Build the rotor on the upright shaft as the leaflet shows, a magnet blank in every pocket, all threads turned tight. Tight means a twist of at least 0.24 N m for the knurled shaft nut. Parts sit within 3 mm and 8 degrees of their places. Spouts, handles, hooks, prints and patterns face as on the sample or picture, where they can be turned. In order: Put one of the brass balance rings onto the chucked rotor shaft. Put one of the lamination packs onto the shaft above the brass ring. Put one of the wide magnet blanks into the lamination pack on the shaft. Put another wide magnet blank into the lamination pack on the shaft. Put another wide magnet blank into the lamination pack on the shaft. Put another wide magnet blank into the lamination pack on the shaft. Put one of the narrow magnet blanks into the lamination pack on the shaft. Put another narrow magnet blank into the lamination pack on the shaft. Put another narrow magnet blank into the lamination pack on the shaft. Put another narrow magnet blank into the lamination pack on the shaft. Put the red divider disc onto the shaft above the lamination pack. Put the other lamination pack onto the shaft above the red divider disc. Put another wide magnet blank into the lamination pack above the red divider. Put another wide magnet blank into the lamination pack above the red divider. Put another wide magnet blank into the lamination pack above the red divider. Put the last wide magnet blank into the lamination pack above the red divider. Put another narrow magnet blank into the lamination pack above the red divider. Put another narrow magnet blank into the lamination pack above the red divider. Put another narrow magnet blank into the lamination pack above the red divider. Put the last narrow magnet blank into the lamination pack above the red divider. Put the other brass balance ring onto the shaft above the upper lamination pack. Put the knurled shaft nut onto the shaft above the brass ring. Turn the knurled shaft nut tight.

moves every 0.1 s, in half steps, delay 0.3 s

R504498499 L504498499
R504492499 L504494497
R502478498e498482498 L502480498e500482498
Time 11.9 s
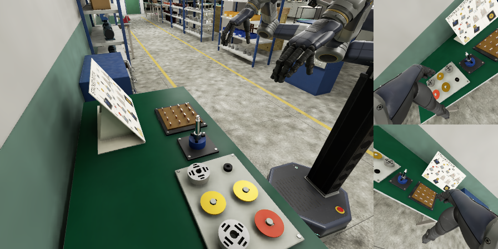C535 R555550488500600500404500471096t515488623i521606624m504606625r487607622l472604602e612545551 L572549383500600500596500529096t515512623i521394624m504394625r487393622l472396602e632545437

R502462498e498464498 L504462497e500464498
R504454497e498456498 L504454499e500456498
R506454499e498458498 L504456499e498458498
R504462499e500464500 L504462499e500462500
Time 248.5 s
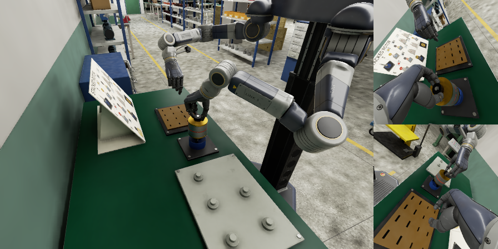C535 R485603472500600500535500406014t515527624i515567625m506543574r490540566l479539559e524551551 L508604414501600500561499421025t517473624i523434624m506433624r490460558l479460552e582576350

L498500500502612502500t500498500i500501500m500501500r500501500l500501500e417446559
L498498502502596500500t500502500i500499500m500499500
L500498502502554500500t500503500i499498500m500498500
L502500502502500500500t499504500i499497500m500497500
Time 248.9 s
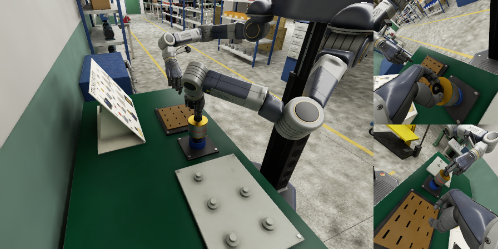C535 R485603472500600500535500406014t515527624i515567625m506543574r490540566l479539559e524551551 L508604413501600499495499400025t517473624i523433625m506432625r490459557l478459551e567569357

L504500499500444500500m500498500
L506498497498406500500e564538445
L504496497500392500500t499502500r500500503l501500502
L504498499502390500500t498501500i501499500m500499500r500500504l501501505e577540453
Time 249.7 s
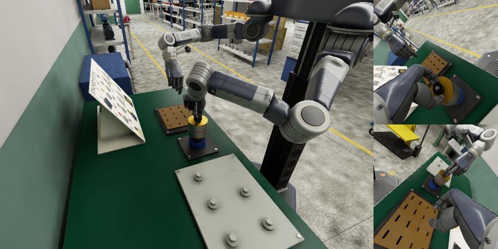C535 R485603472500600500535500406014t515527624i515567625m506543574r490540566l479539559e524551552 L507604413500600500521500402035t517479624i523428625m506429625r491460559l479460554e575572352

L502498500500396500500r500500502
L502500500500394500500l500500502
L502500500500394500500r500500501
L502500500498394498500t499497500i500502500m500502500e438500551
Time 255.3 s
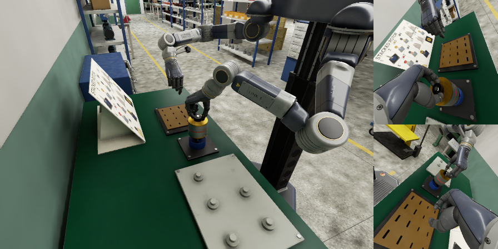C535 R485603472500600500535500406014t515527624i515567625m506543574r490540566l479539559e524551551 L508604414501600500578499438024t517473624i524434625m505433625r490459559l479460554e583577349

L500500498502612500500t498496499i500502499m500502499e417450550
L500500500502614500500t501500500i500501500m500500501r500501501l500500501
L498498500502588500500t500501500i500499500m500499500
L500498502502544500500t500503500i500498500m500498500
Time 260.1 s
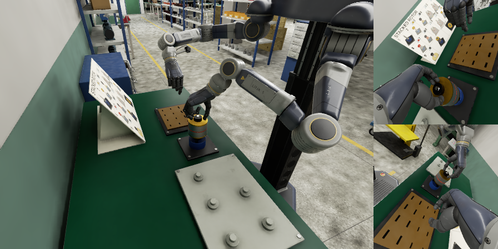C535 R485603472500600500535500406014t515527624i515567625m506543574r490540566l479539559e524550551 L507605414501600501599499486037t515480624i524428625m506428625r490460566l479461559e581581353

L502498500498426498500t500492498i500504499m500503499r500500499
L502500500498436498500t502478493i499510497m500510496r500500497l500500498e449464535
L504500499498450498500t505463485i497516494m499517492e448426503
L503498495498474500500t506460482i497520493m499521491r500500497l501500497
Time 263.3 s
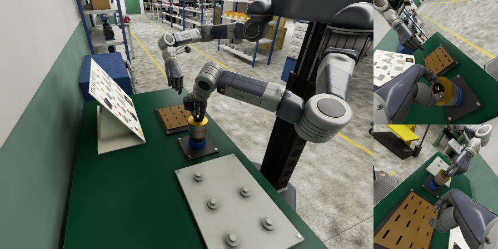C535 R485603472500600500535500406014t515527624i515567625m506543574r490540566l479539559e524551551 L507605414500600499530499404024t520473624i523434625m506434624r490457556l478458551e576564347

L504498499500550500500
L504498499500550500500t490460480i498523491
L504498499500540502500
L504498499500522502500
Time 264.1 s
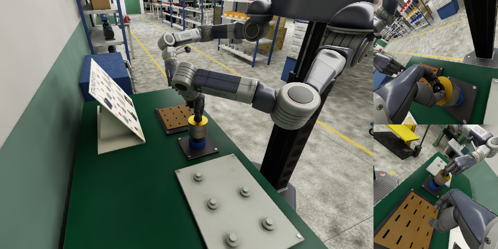C535 R485603472500600500535500406014t515527624i515567625m506543574r490540566l479539559e524550552 L507605414500600500471500404022t525471624i522433625m505435624r490457556l478458551e564560356

Lt492466485i499518494m501514494
Lt494487496i500507498m501505498
Lt500501500i500499500m500499500
Lt499502500i499498500m500498500
Lt498503500i499497500m500497500
Lt498504500i500496500m500496500
Lt494513500i500490500m500488500r500501502l500501501
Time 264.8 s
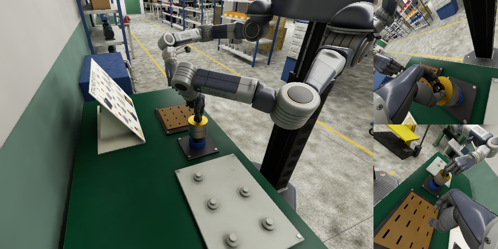C535 R485603472500600500535500406014t515527624i515567625m506543574r490540566l479539559e524550552 L507605414500600500470500404023t526471623i523432625m505435624r490457556l478458551e564560356

Lt493518500i501486500m501484500r500502506l501502505
Lt493513501i501490500r500501504l500502504
Lr500503504l501501505
Lt497501500m501499500r500502504l501501504
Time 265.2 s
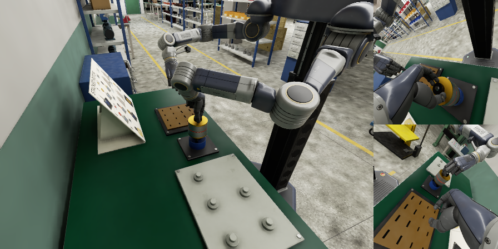C535 R485603472500600500535500406014t515527624i515567625m506543574r490540566l479539559e524550552 L507605413500600500469500405032t524476624i522428625m505430625r490457556l478458551e564560356

Ll501501504
Ll500500502
Lr500499502l500500501
hold
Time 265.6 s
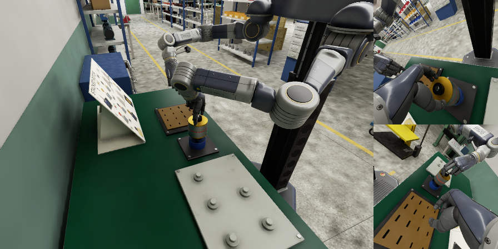C535 R485603472500600500535500406014t515527624i515567625m506543574r490540566l479539559e524550552 L507605414500600500469500405060t517491625i523416625m506415625r490460562l478460556e564560356

hold
L502496500
L502474500500498500500e495482497
L503450495500494500500
L512436474500482500500
L522434448500470500500
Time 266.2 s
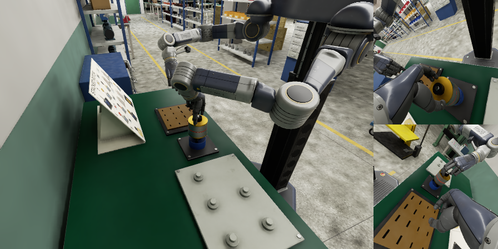C535 R485603472500600500535500406014t515527624i515567625m506543574r490540566l479539559e524550552 L507604414500600500469500405060t516491624i523416625m506416625r490460566l479461559e564560356

L528442426500464500500e557482444
L532454415500462500500e566486444
L532466412500462500500e571492450
L532476415500464500500e570498458
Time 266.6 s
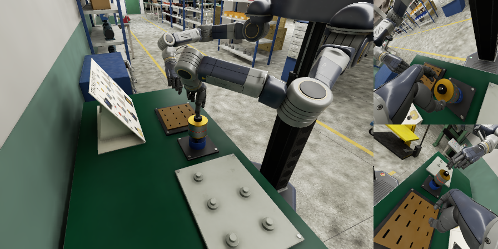C535 R485603472500600500535500406014t515527624i515567625m506543574r490540566l479539559e524551552 L508594410500600500478500402060t516491624i523416625m506416625r490460566l479461559e568555350

L527492431500470500500e560504470
L518508452500478500500
L510510474500488498500
hold
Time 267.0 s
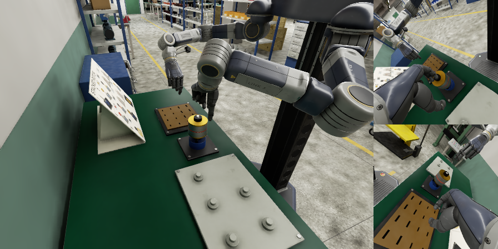C535 R485603472500600500535500406014t515527624i515567625m506543574r490540566l479539559e524551552 L515584390500600500510500400060t516491624i523416625m506416625r490460566l479461559e584554339

hold
hold
L502500502
hold
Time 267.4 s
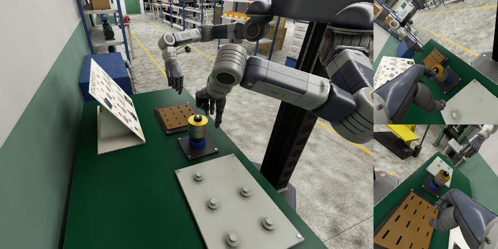C535 R485603472500600500535500406014t515527624i515567625m506543574r490540566l479539559e524551552 L518586383501600500521500402060t516491624i523416625m506416625r490460566l479461559e590555336

hold
L502500502
hold
hold
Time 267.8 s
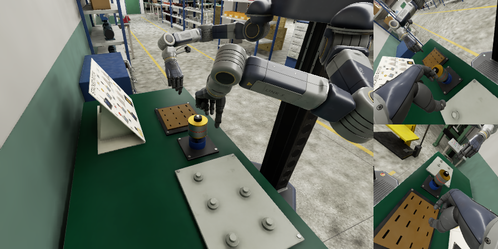C535 R485603472500600500535500406014t515527624i515567625m506543574r490540566l479539559e524551552 L518586383501600500520500402060t516491624i523416625m506416625r490460566l479461559e590555336

hold
hold
hold
hold
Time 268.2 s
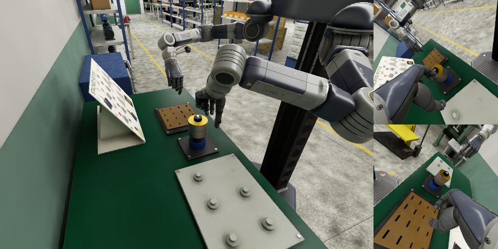C535 R485603472500600500535500406014t515527624i515567625m506543574r490540566l479539559e524551552 L518586383501600500520500402060t516491624i523416625m506416625r490460566l479461559e590555336

done
